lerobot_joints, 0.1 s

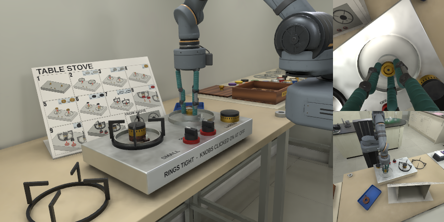R joints -66 71 32 108 -12 47 153, 483 109 103, 0 0 -100, 16 -99 0, 33. Torso joints 800. Camera -94 811 356, 68 -69 -27, -72 -69 -5
{"j1.pos": -65.6, "j2.pos": 71.1, "j3.pos": 31.7, "j4.pos": 107.8, "j5.pos": -12.2, "j6.pos": 47.1, "j7.pos": 152.9, "grip.pos": 25, "t1.pos": 799.6}

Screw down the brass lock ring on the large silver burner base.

{"j1.pos": -65.4, "j2.pos": 70.9, "j3.pos": 31.5, "j4.pos": 107.5, "j5.pos": -12.4, "j6.pos": 47.7, "j7.pos": 153.2, "grip.pos": 37, "t1.pos": 799.8}
